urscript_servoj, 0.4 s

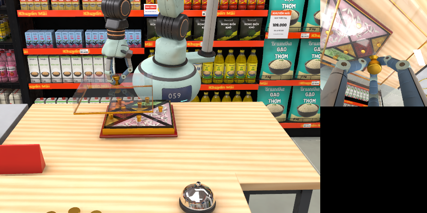R joints 46 15 112 5 46 54, 298 -323 1005, 0 -5 -100, -22 -97 5, 14, tips 0 -15 144, 14 8 144, -12 7 145. Torso joints 275. Base. Camera 1453 -523 1414, -87 28 -40, 30 95 0
servoj([0.7966, 0.2540, 1.9504, 0.0832, 0.8031, 0.9442])
rq_move(230)
set_thumb([0.000, -0.015, 0.144])
set_index([0.014, 0.008, 0.144])
set_middle([-0.012, 0.007, 0.145])
set_torso([0.275])
set_base([0.000, 0.000, 0.0000])

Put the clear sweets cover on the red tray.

servoj([0.6627, 0.1453, 2.1807, 0.0536, 0.6775, 1.0838])
rq_move(254)
set_thumb([0.000, 0.003, 0.134])
set_index([-0.008, -0.005, 0.129])
set_middle([0.012, -0.008, 0.126])
